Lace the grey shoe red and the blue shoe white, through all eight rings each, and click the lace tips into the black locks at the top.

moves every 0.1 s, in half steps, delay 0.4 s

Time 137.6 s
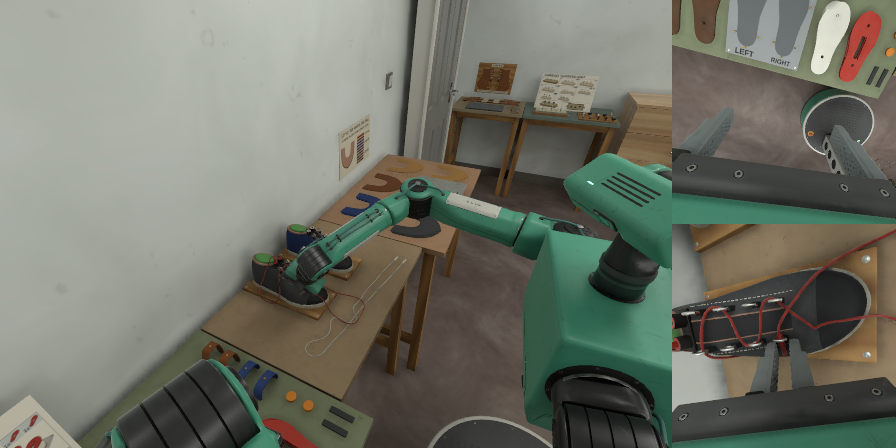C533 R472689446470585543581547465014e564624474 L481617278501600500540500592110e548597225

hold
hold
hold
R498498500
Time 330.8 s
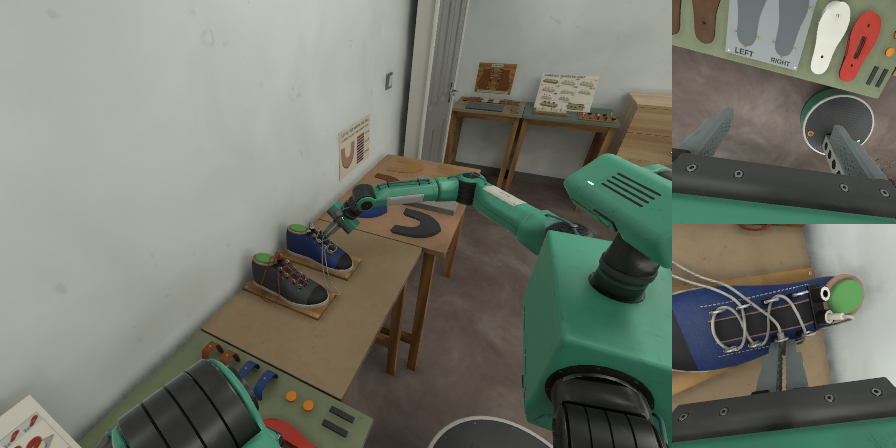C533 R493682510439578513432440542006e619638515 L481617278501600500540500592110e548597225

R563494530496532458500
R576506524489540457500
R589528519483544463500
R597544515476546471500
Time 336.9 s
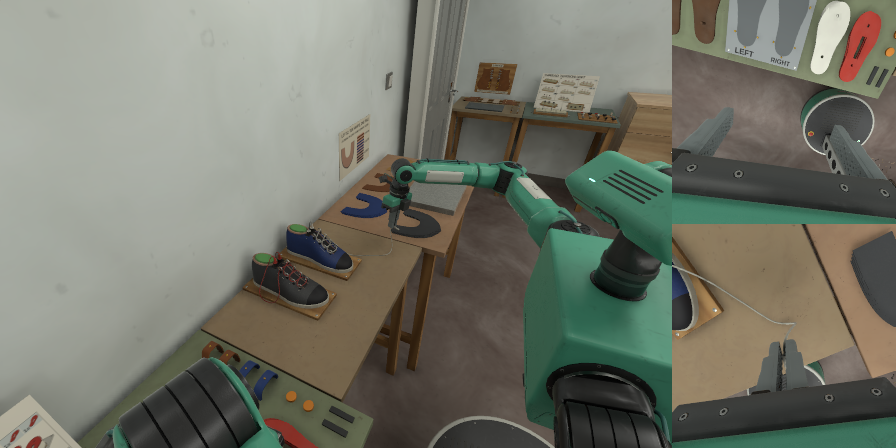C533 R549674516489599498577510562006e647630520 L481617278501600500540500592110e548597225

R398468511502546516500
R401478508503552522500
R410492504509556529500
R425506498515558533500e471504491
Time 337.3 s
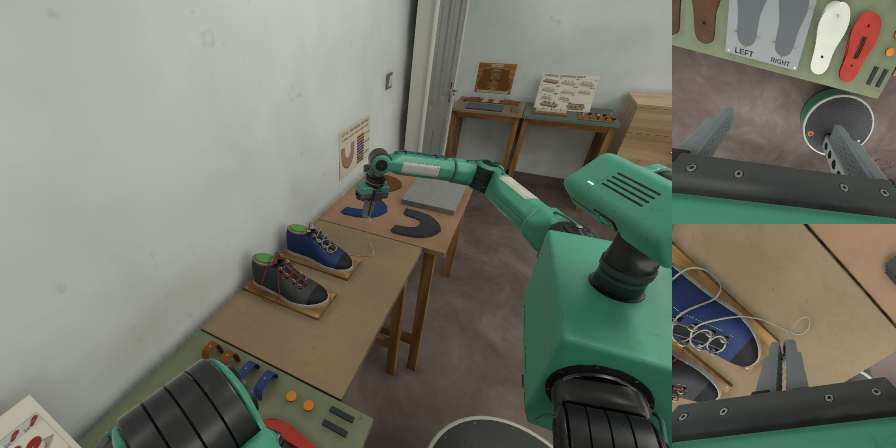C533 R525665519481598500592518536006e627627517 L481617278501600500540500592110e548597225

R437518489519560534500e471508491
R445522477521558534500e466510488
R453528468522552530500
R462528464520546524500
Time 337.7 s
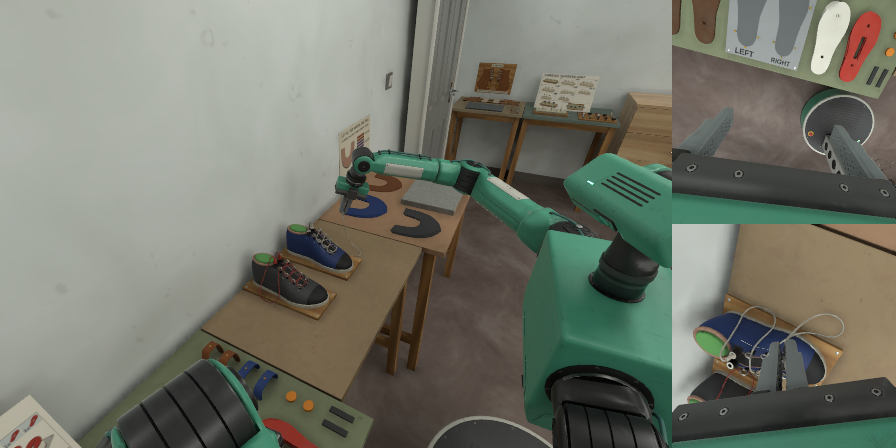C533 R505663520466593517594535499006e615627514 L481617278501600500540500592110e548597225

R471524466519540518500
R479518472516532513500
R487512483511520510500
R496504493
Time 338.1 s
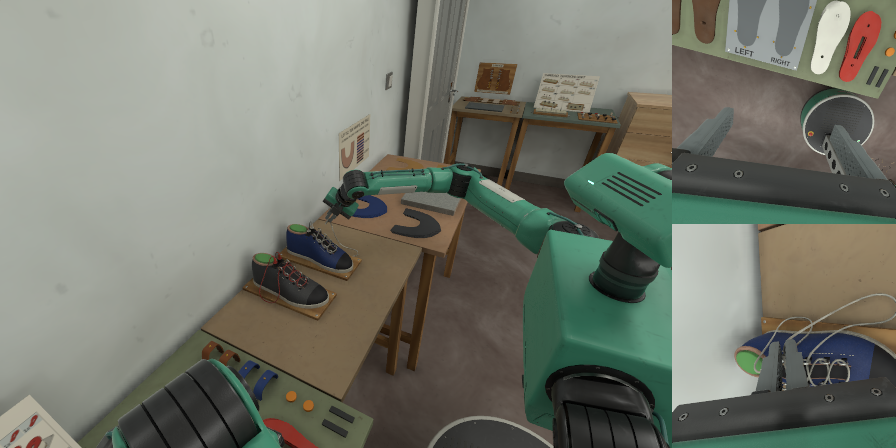C533 R494669513459579546578556472006e606629511 L481617278501600500540500592110e548597225

hold
hold
hold
hold
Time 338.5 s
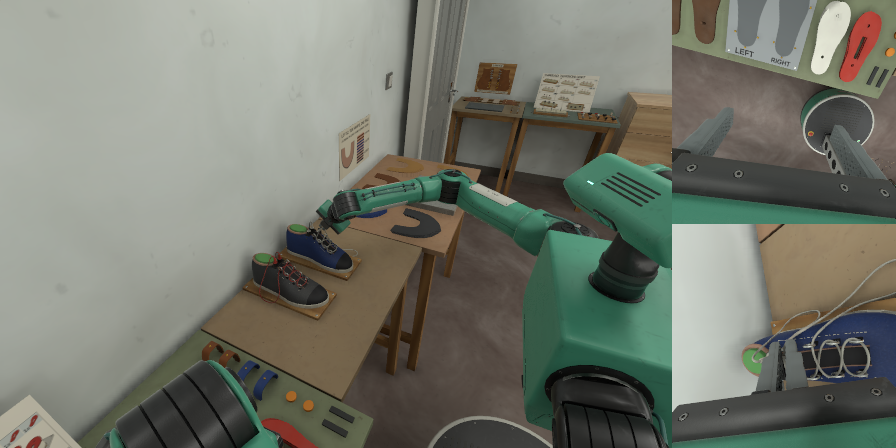C533 R490672509462572558568564465006e599631507 L481617278501600500540500592110e548597225

hold
R502502501
R500504500
R498504500
R496504501
R496504501
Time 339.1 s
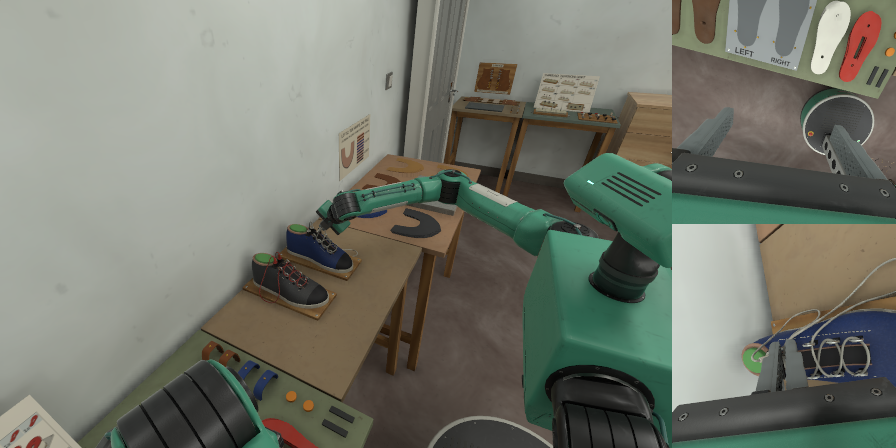C533 R490672509462572558568564465006e599632507 L481617278501600500540500592110e548597225

R498504499
R497502495500500500500
R496502493
R496500493
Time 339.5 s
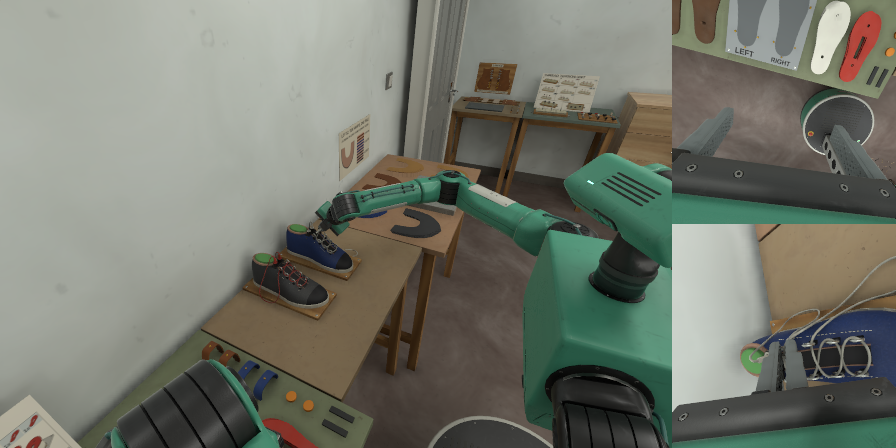C533 R489673509462572558568564465006e598632507 L481617278501600500540500592110e548597225

R496500493
R497502495
R497502497
R497502497
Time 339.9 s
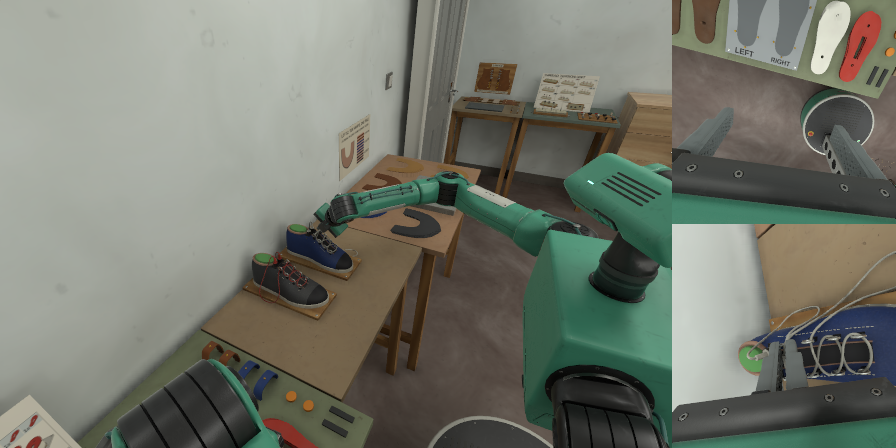C533 R488674508462572558568564465006e596633506 L481617278501600500540500592110e548597225

R497500495e490494494
R499498494
R500496494
R503498495
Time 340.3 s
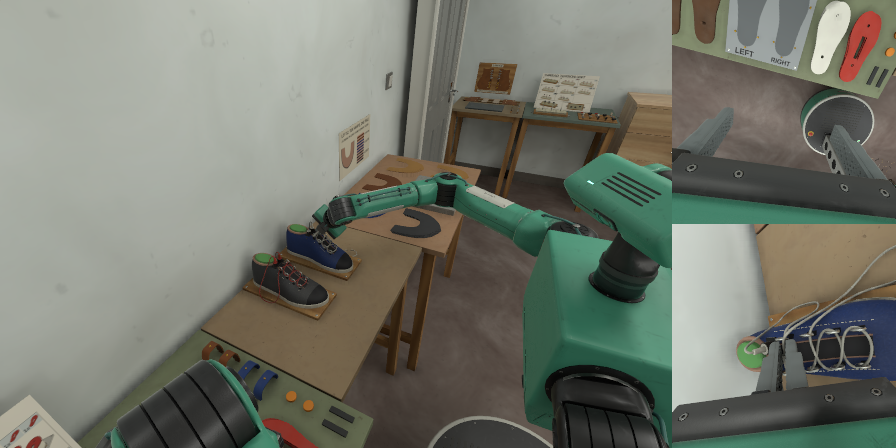C533 R487675507462572558568564465006e595633505 L481617278501600500540500592110e548597225

R501498498
R499498496
R497500495498498500500
R497502497491492504500
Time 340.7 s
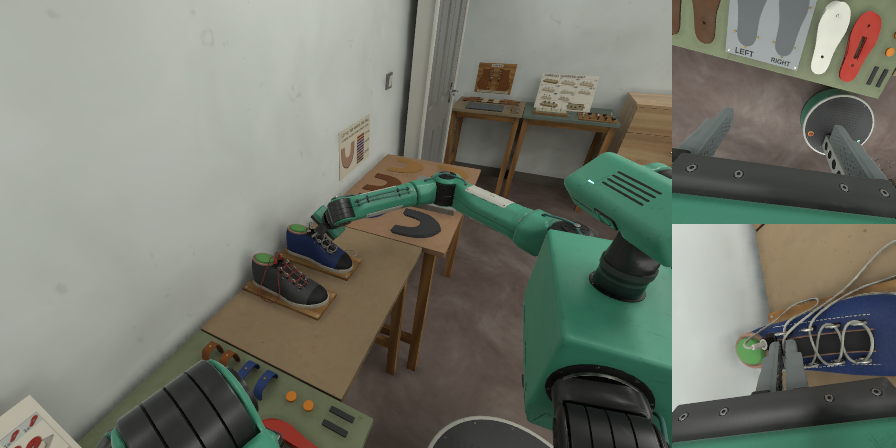C533 R486675505462572558568564465006e594632504 L481617278501600500540500592110e548597225

R498502500484484508500
R500504502478480512500
R498504500476478512500
R497502497478480512500
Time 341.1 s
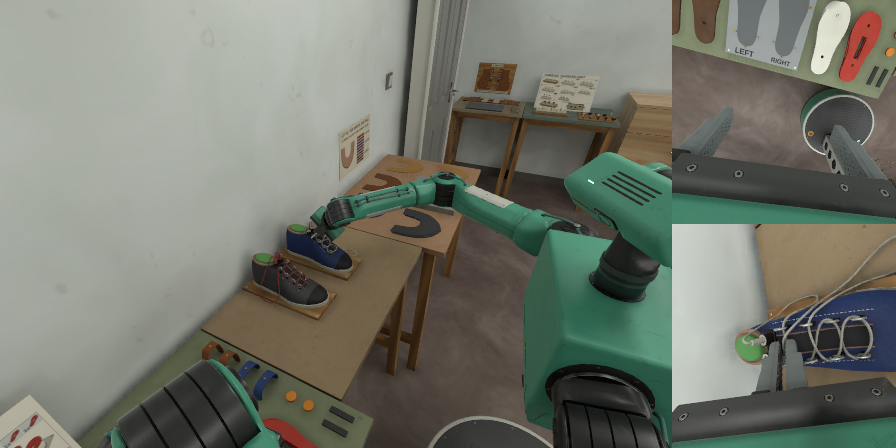C533 R485675504461573557569564465006e595633505 L481617278501600500540500592110e548597225

R497500497482484511500
R500500500489490507500
R500498500
hold
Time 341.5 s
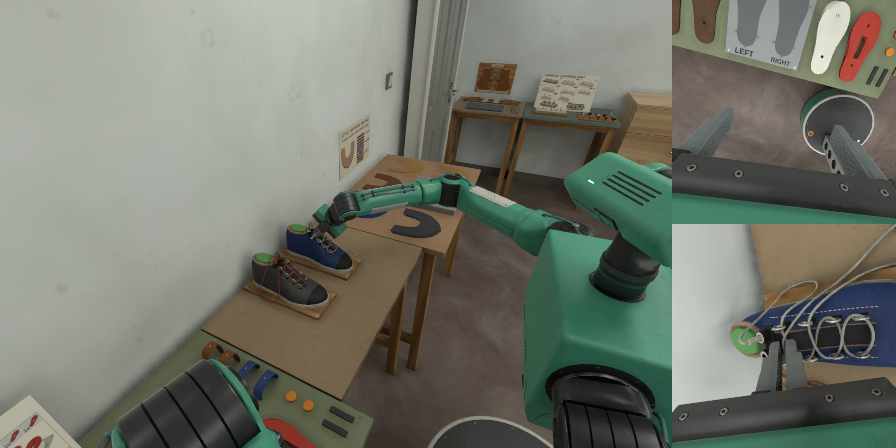C533 R484676504448577538569564465006e602636509 L481617278501600500540500592110e548597225

hold
R502498500500500502510
R502498500500500502507
hold
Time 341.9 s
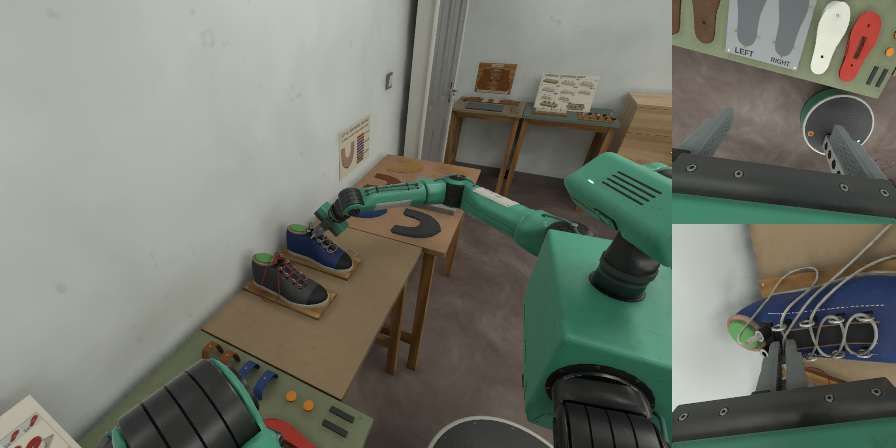C533 R484676504443577530569564465006e605637510 L481617278501600500540500592110e548597225

hold
R504496499
R510490498
R515482492498500500500
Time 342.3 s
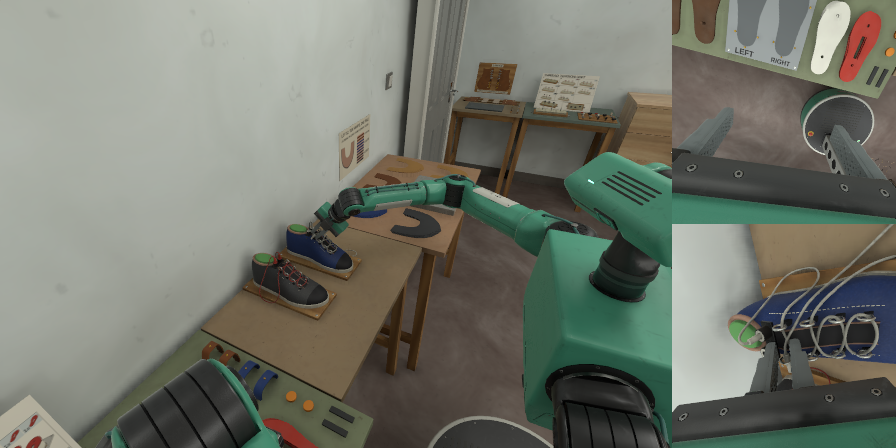C533 R484676504443576530568564465013e605637510 L481617278501600500540500592110e548597225

R510482483e496490499
R500486475e484490494
R491492473e479494491
R490498478
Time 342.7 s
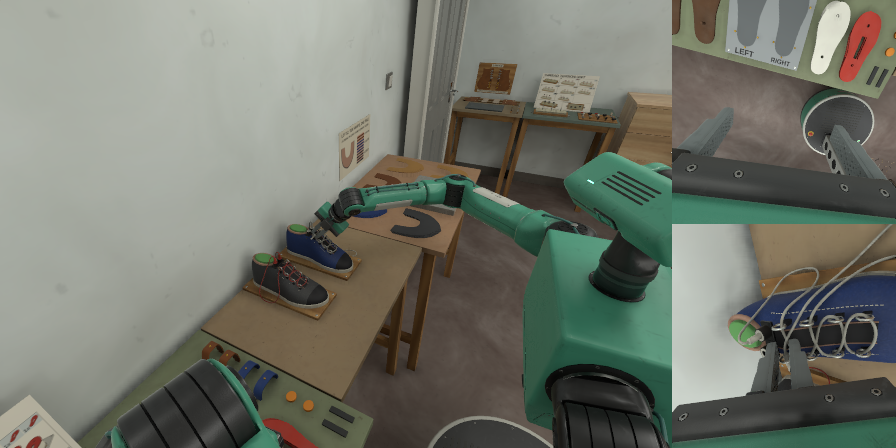C533 R485675504443576530568564465013e606637511 L481617278501600500540500592110e548597225

R495500487
hold
hold
hold
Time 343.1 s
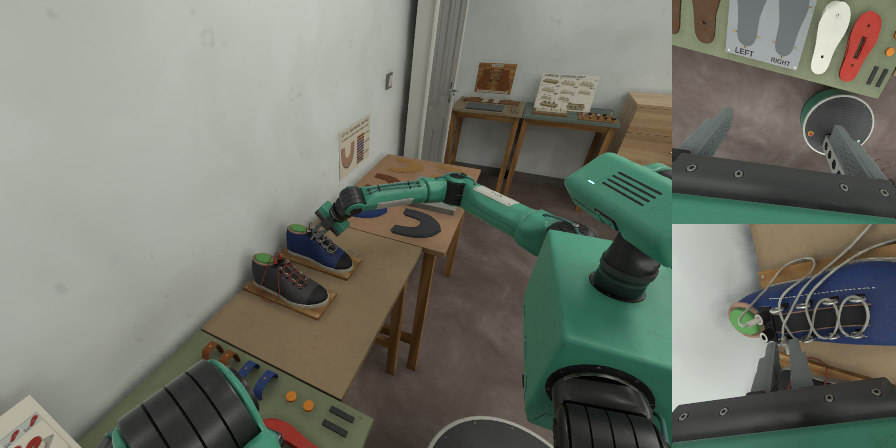C533 R484673498443577530568564465013e603635509 L481617278501600500540500592110e548597225

hold
hold
R498506499511506493500
R491512498520510489500
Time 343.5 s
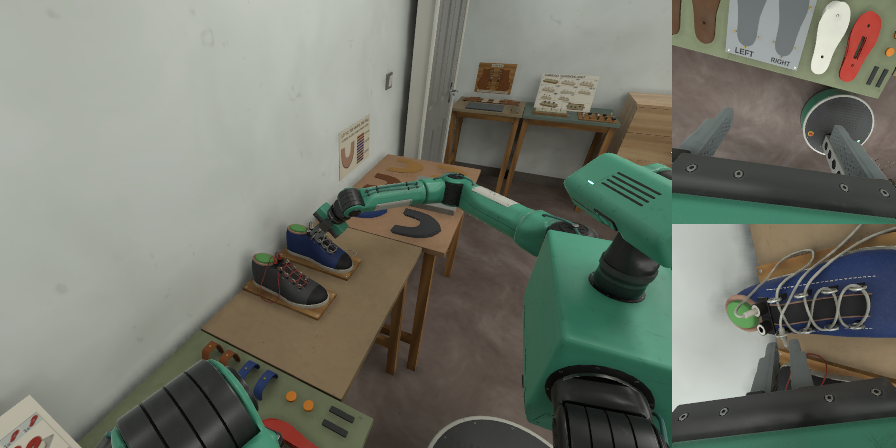C533 R483673497443577530568564465013e603635509 L481617278501600500540500592110e548597225

R488514501516508492500
R489512507509506496500
R498508507
R503502503
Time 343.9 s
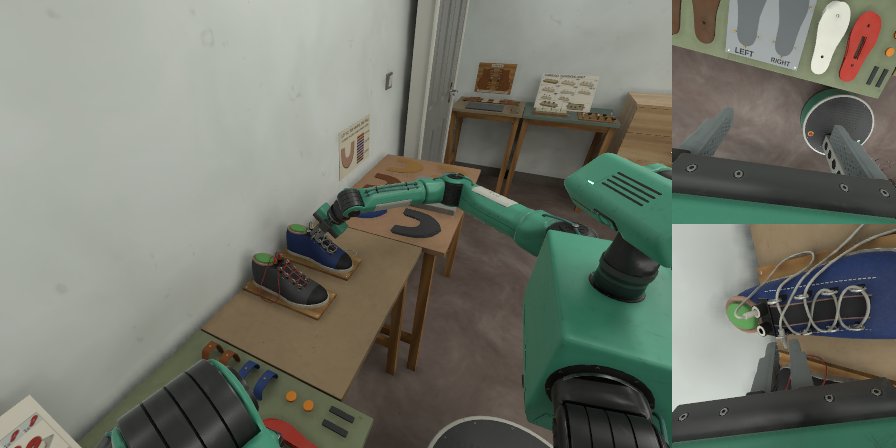C533 R483674497446577535569564466013e599635507 L481617278501600500540500592110e548597225

hold
hold
R502498501500500500488
hold
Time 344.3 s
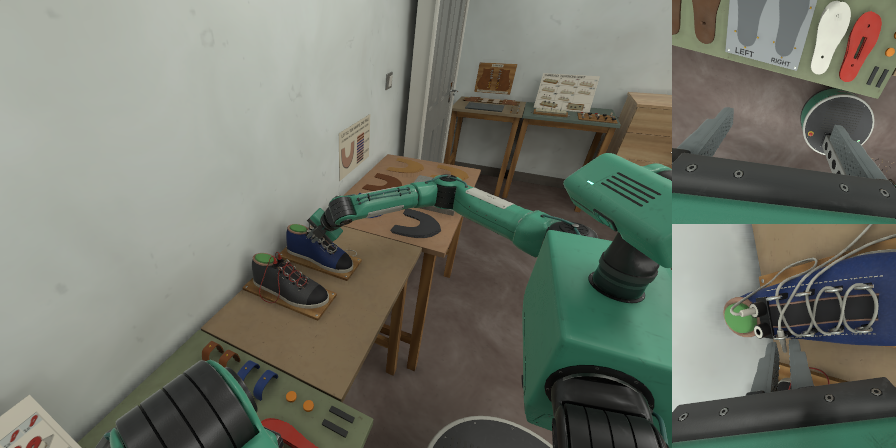C533 R480677498450576542570564468013e596635505 L481617278501600500540500592110e548597225

R502500501
hold
R501498498
R495500489
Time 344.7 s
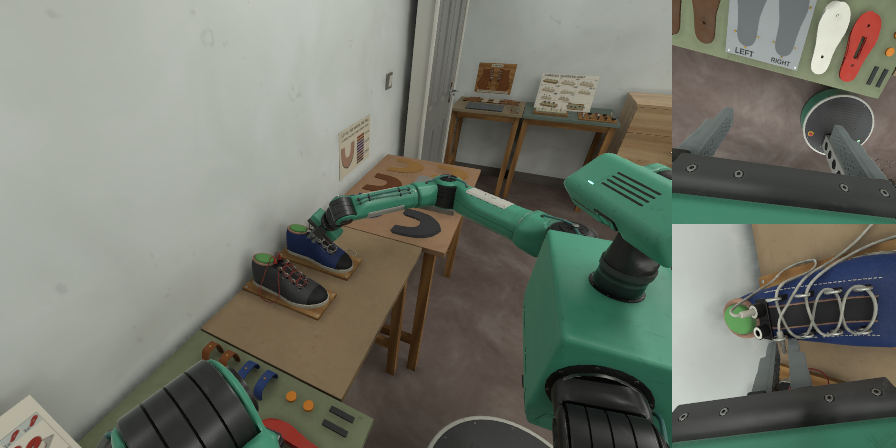C533 R481677498450576542570564468006e596635505 L481617278501600500540500592110e548597225

R490498476498498500500
R496494460490492492500
R508490449479484483500e485488491
R526490440470478472500e490484494
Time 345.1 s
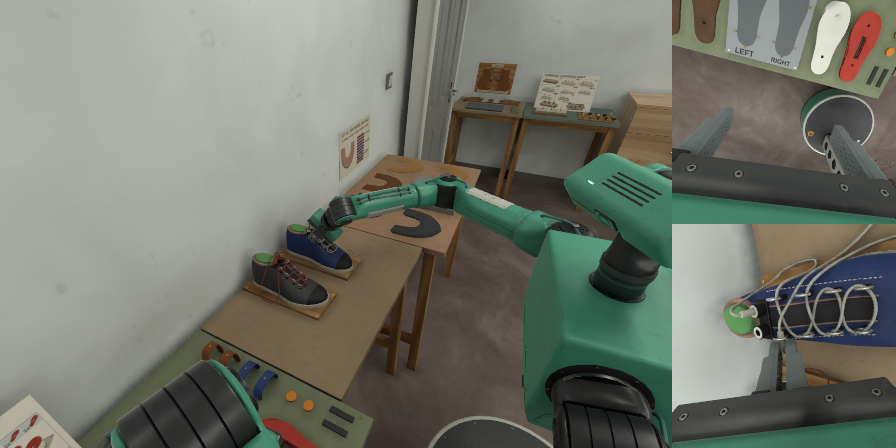C533 R480677497450576542570564468006e595635505 L481617278501600500540500592110e548597225

R541496432467474469500e495490497
R558514426476474471500
R570528425487478474500
R576538425494480477500
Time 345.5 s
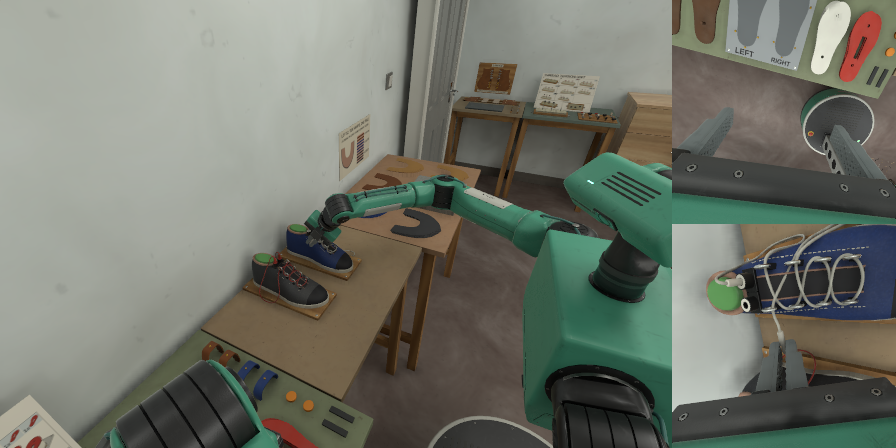C533 R481676487456586526580550468006e593633503 L481617278501600500540500592110e548597225

R577540427494480477500e502512501
R579540427495480479500e502508501
R577540427497482478500
R577540427497482478500
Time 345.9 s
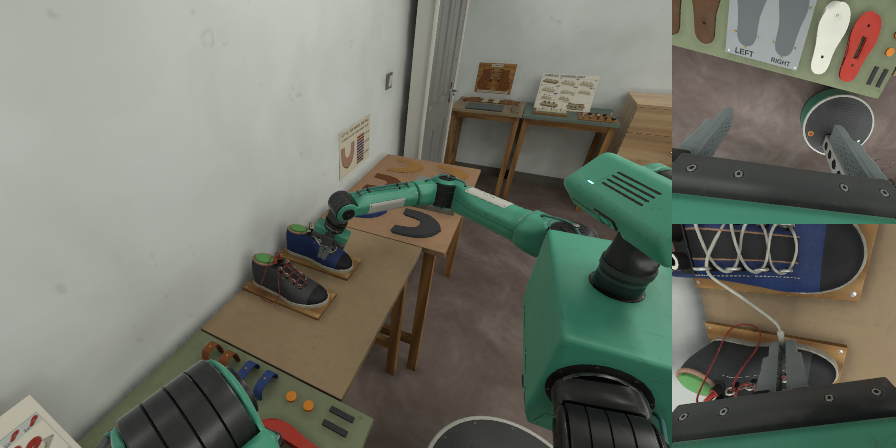C533 R495681470472595509593530478006e594635504 L481617278501600500540500592110e548597225

R576540425497480478500
R572540424497482480500
R565538424496484483500
R547532422497490486500e472514480
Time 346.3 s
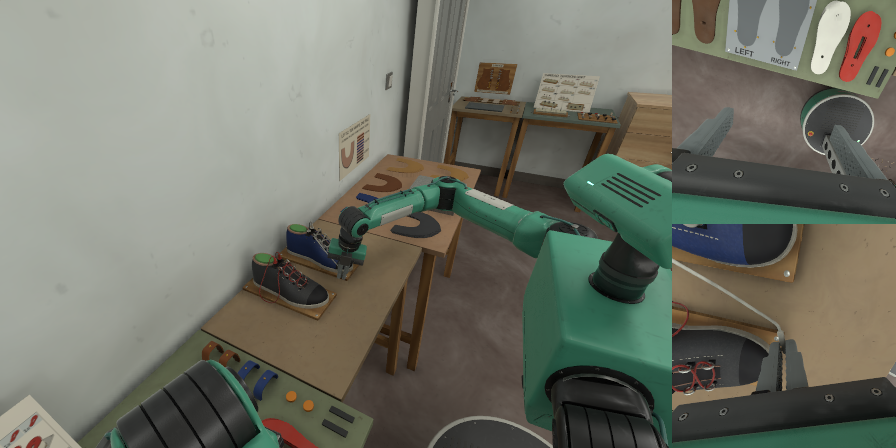C533 R511690454486599503599514491006e595637505 L481617278501600500540500592110e548597225

R528526423498494492500
R513522427
R507520438
R504516476
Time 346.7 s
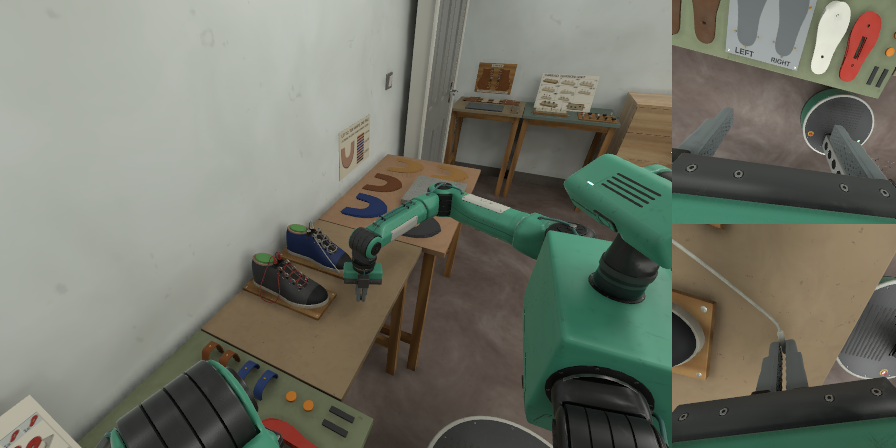C533 R524698438499600500600501502006e591642502 L481617278501600500540500592110e548597225

R501516514
R501514529
R501514522500500500500
R501508512
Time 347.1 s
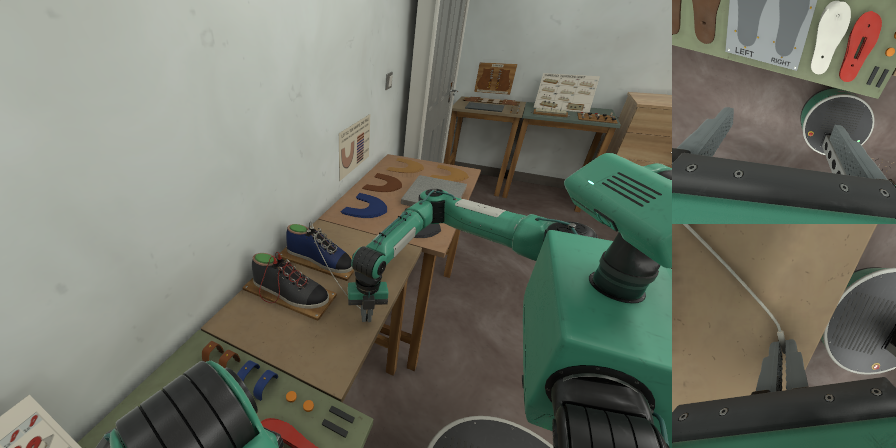C533 R525702426500600500600500503006e585645497 L481617278501600500540500592110e548597225

hold
hold
hold
R502500501500500500510
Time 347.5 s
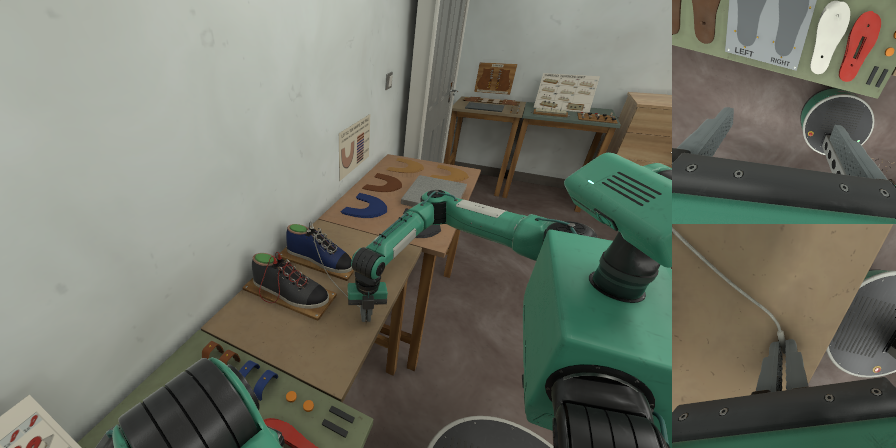C533 R525705430500600500600500503006e587646498 L481617278501600500540500592110e548597225

hold
hold
R502498501
R502496501498500500500
R500492502488500501500
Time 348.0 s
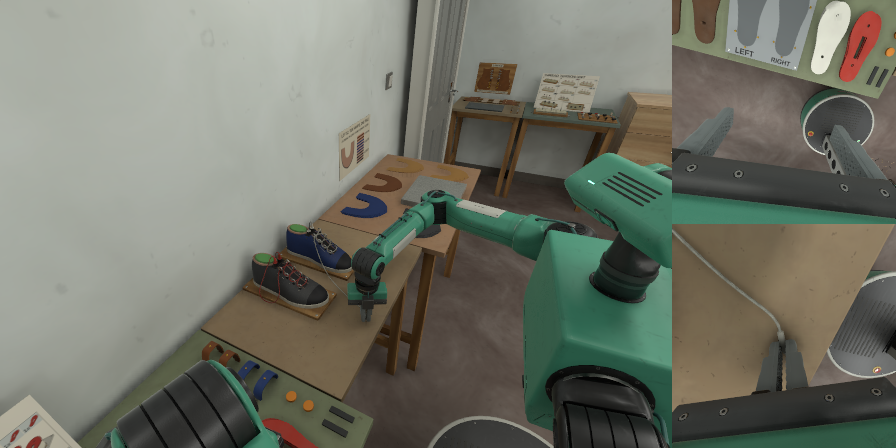C533 R525705430501600500600499503015e587646498 L481617278501600500540500592110e548597225

R501490504473500500500
R501490506459500500500
R502492508446500499500e559530531
R502492510440500499500
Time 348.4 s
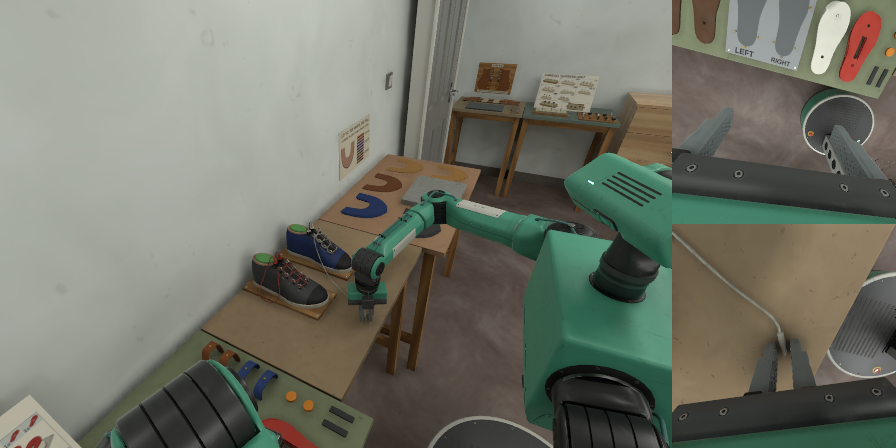C533 R525705430501600499600499503016e589646499 L481617278501600500540500592110e548597225

R500492510440500499500
R500492508440500499500
R500492508442502500500
R502494510452502500500
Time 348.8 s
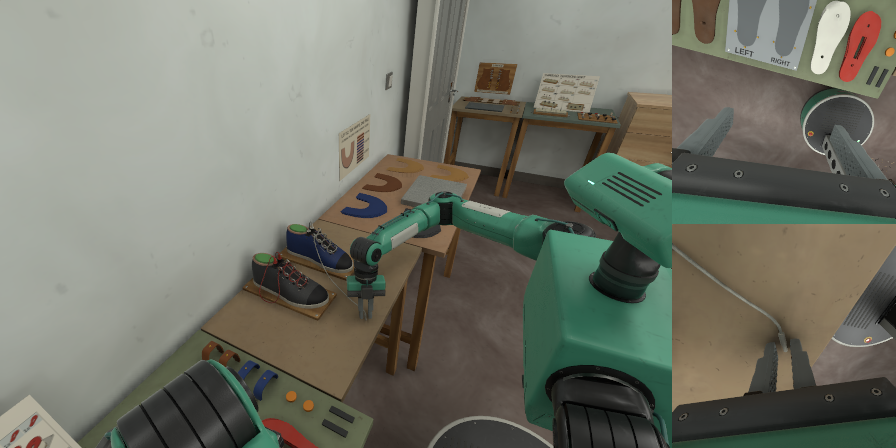C533 R525703432501594466600500503016e601653506 L481617278501600500540500592110e548597225

R502496508463500499500
R503498503480500501500
R502498500
R502498500500500500500
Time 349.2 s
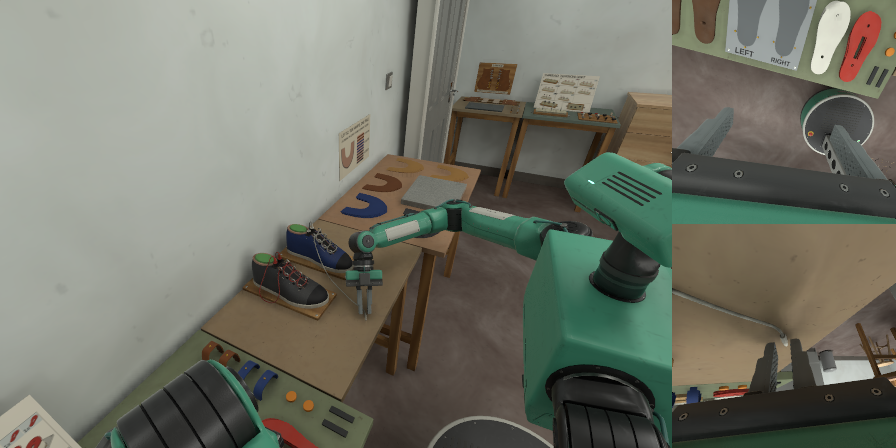C533 R525702433502571430600500503016e610663507 L481617278501600500540500592110e548597225

R502498500
hold
hold
hold
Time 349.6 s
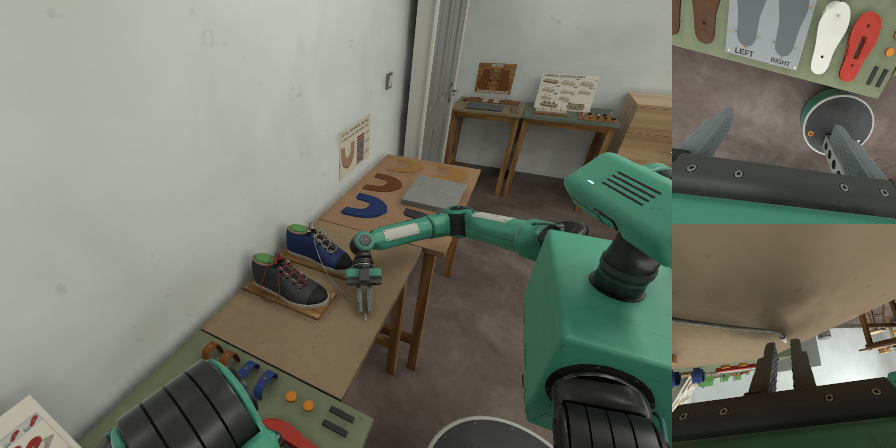C533 R525702434502561421600500503016e612666506 L481617278501600500540500592110e548597225

hold
hold
hold
hold
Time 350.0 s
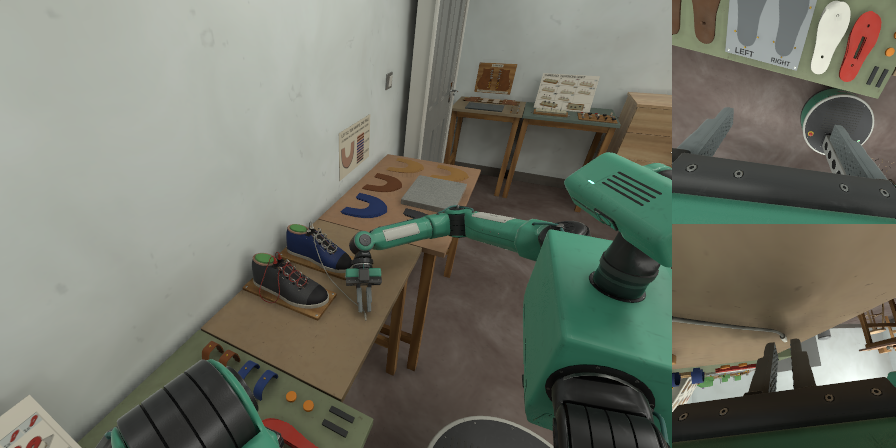C533 R525702434502562421600500503016e612666506 L481617278501600500540500592110e548597225

hold
hold
R504500499500498500500
R503504495500494500500
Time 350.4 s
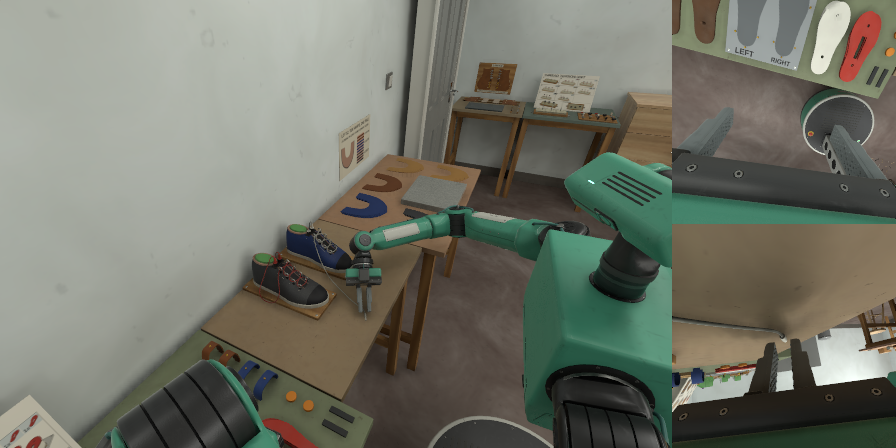C533 R525702434502562421600500503016e612666506 L481617278501600500540500592110e548597225

R503506495500494500500
R503506497500496500500
R504506499
R502506500
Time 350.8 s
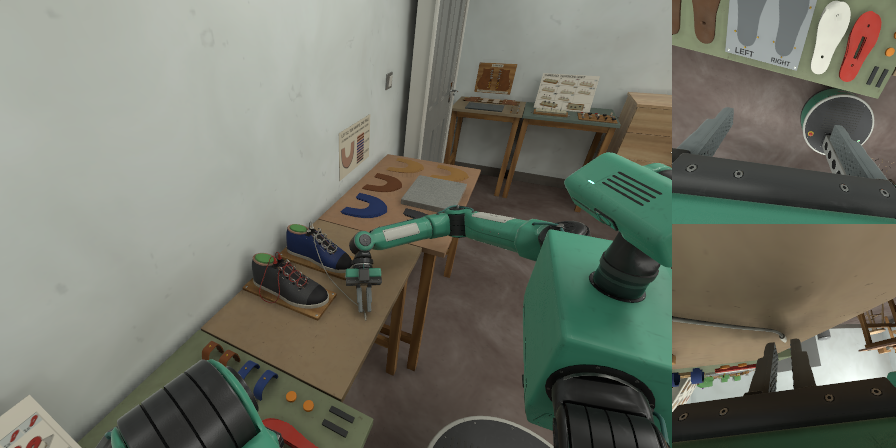C533 R525702434503562421600500504016e611666506 L481617278501600500540500592110e548597225

R502506501
R502506501
R502498501
hold
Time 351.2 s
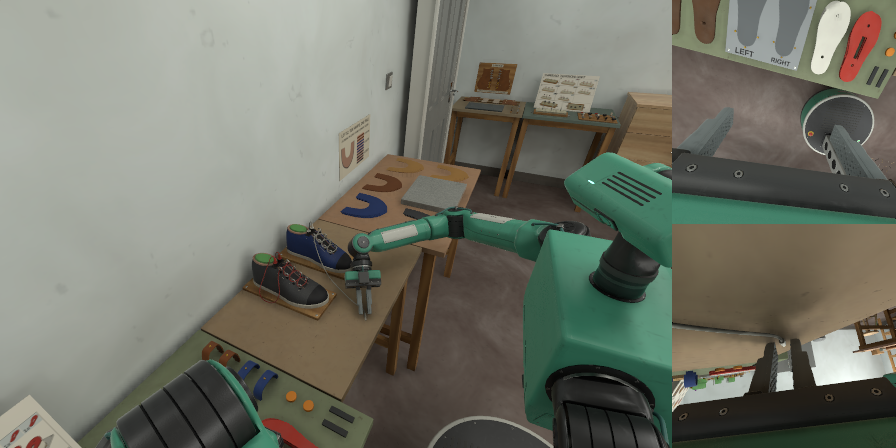C533 R525704433505562421600500507016e610667505 L481617278501600500540500592110e548597225

hold
hold
hold
hold
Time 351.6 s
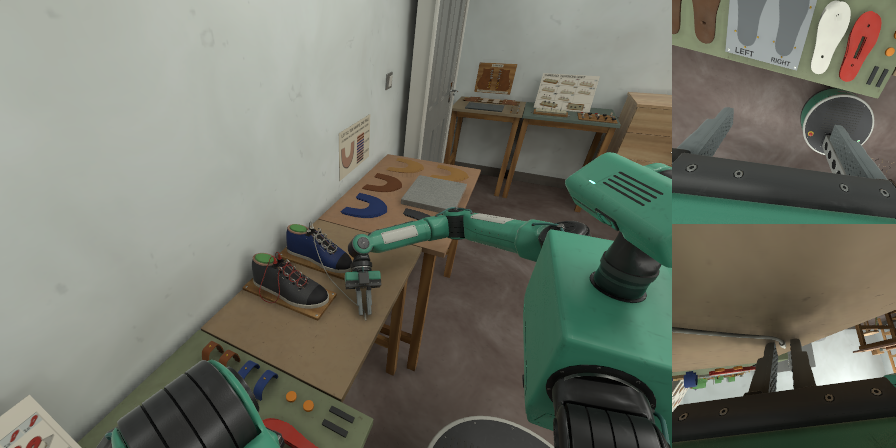C533 R525704433505561421600500507016e610667505 L481617278501600500540500592110e548597225

hold
hold
hold
hold
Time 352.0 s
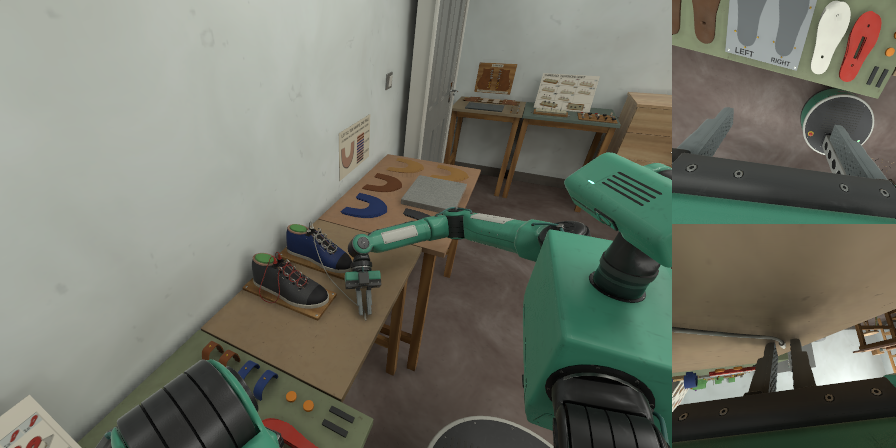C533 R525704433505562421600500507016e610667505 L481617278501600500540500592110e548597225

hold
hold
hold
hold
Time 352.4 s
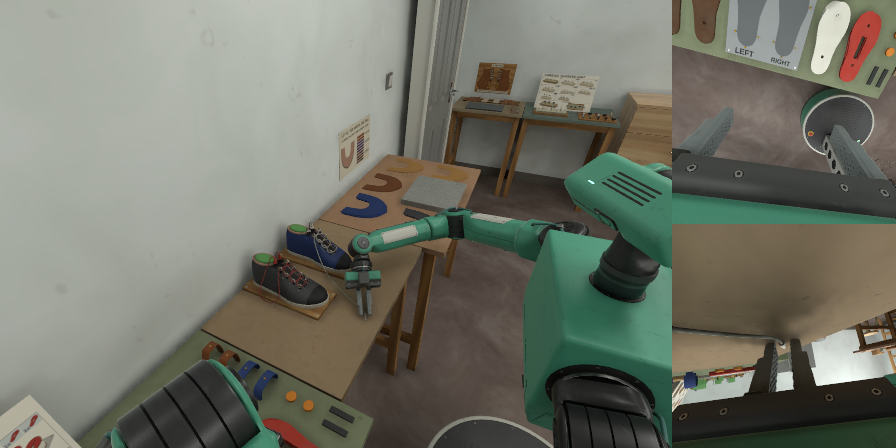C533 R525704433505562421600500507016e610667505 L481617278501600500540500592110e548597225

hold
hold
hold
hold
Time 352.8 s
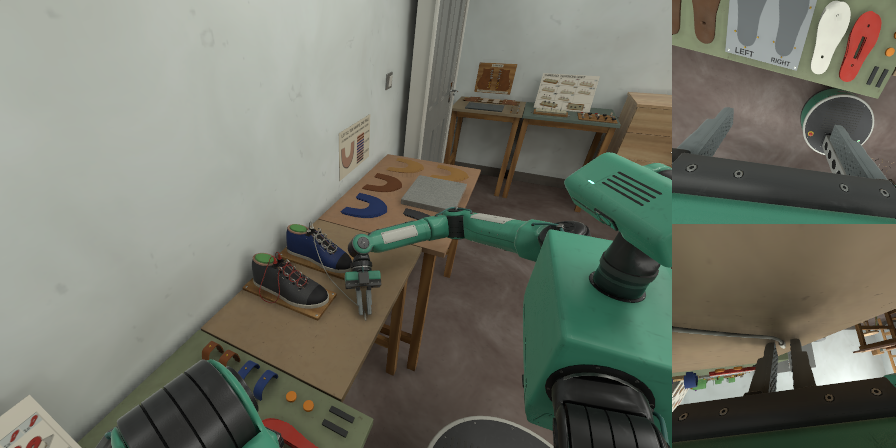C533 R525704433505562421600500507016e610667505 L481617278501600500540500592110e548597225

hold
hold
hold
hold
